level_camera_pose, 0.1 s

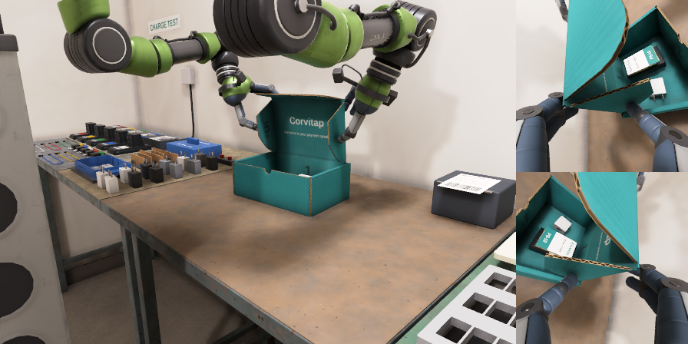R 195 115 830, -23 63 74, 32 -67 67, 67, tips 0 -43 145, 12 41 146, -12 41 146. L 30 114 981, 76 62 -17, -64 67 -38, 67, tips 0 43 146, 12 -41 146, -12 -41 147. Base. Camera 299, -1 26 97, 100 3 0
R549529458477563574532433567067t500500500i500500500m500500500 L507529495576562483436567462067t500500500i500500500m500500500 B500500500

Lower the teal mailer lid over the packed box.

R545530459469552580523423559067i500501500 L509530492582552475443577472067i500499500
